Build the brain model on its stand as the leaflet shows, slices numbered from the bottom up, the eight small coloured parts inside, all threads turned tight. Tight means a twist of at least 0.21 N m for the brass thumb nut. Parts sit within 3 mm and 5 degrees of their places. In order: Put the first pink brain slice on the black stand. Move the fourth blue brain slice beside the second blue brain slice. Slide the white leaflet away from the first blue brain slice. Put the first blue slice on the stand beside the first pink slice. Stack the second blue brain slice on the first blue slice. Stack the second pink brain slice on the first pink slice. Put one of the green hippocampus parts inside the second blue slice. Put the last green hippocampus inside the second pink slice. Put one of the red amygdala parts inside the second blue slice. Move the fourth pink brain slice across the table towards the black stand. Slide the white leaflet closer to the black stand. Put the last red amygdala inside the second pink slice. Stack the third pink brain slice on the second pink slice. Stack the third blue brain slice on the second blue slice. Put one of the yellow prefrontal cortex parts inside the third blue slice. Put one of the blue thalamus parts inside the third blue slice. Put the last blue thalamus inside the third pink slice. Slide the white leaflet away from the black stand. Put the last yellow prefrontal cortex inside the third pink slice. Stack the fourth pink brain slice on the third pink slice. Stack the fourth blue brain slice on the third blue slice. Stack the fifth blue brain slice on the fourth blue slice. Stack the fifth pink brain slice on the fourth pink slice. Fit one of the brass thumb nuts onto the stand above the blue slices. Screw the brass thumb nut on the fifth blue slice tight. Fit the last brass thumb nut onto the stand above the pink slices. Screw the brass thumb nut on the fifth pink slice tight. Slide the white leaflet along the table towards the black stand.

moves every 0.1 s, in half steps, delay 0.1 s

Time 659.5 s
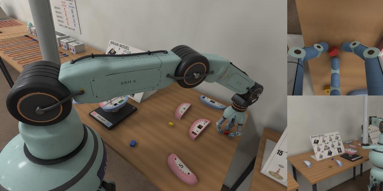C535 R611646381499600500459500591032t500476647i521512647m480512646e536549355

Rt500506500i496497500m503498500
Rt500506500i495497500m504498501
Rt500506500i495497500m503498500
Rt500506500i495497500m504497500
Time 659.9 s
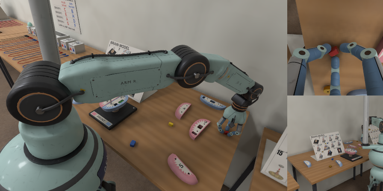C535 R611646381499600500459500591021t500483647i516509647m483510647e536549355

Rt500506500i495497500m505497500
Rt500501500i495497500m500499500
Rt500503498i496498498m503498498
Rt500506496i492496495m508495495
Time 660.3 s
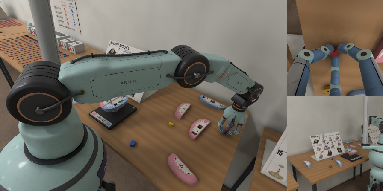C535 R611645381499600500459500591013t500488648i512507648m485509648e536549355

R500498500t500508496i493496495m510494495
R500476500
R496454502i495497497
R469438507500496500500
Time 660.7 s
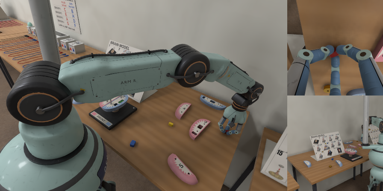C535 R611644381499600500459500591010t500489646i510506646m486509647e536547355

R438432515500490500500
R408436522500482500500
R388446526500476500500
R378454528499474501500m508493495
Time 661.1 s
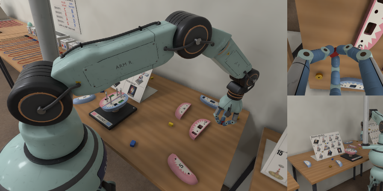C535 R599630384500600500452500588010t500489646i510506646m486509647e530523356

R377458529500474503500
R377460529500472503500
R377462529500470503500
R377464529499470501500
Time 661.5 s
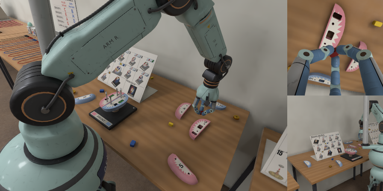C535 R569620390500600500434500575010t500489646i510506646m486509646e512496359

R376464531499470501500
R377466532500470503500
R378466531500470503500
R376466531500470503500
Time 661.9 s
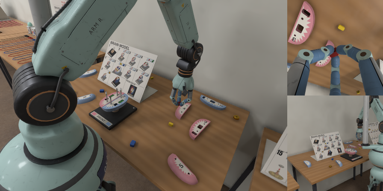C535 R546613396500600500421500561010t500489646i510506646m486509646e500485360

R376468531500470503500
R376470531499470501500
R377472532499470501500
R377474532500472503500m507493496
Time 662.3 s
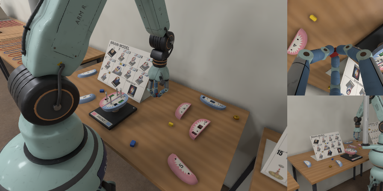C535 R519606402501600500409501541010t500489646i510506646m486509646e484475359

R380478529500474503500
R394484526500476503500
R409490523500480503500
R433504518500488503500
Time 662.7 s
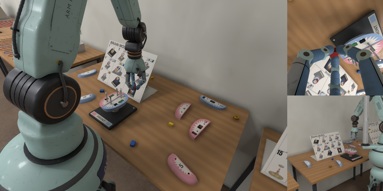C535 R491601408501600500402501521010t500489647i510506646m486508646e469470358

R455512514500494503500
R479510508
R493504505i496498498
hold
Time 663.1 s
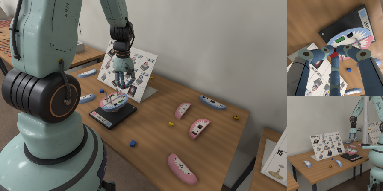C535 R483602410500600499401500517010t500489647i510506646m486508646e468470360

R500500500
B499500500
B491498500
B478495500
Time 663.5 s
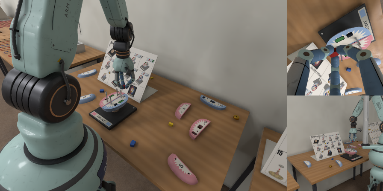C535 R483602410500600500401500517010t500489647i510506646m486508646e468470360

B468493500
B468494500
B480496500
hold
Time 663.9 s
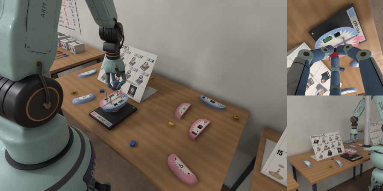C535 R471602406500600500401500517010t500489647i510506646m486508646e457470356

hold
hold
hold
hold
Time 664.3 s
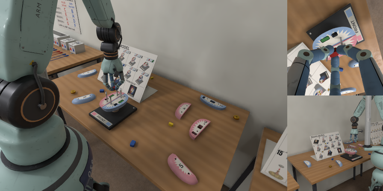C535 R471602406499600500401500517010t500489647i510506646m486508646e456470356

Ri497498498m508492495
hold
hold
hold
